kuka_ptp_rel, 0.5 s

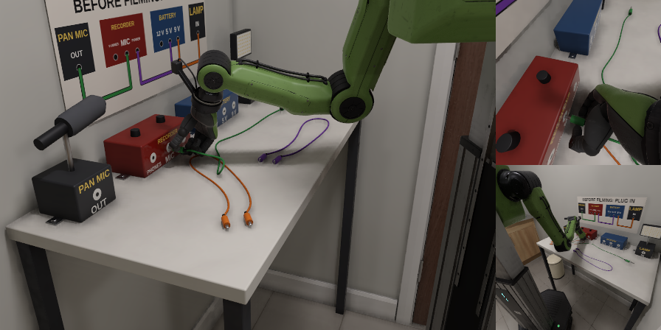R joints 4 17 105 -93 131, 493 -298 23, 61 23 -76, -36 -77 -53, 10, tips 17 29 106, 18 65 108, 6 43 74, -10 40 66. Torso joints 786. Base. Camera 367 653 419, -3 -91 -41, -100 4 -2

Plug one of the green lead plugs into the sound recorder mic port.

PTP_REL {A1 -0.02, A2 0.01, A3 0.05, A4 -0.02, A5 0.01}
GRIP(3.2)
SET_thumb({thumb_x 0.0, thumb_y 1.5, thumb_z -0.2})
SET_index({index_x 1.2, index_y -9.1, index_z 0.2})
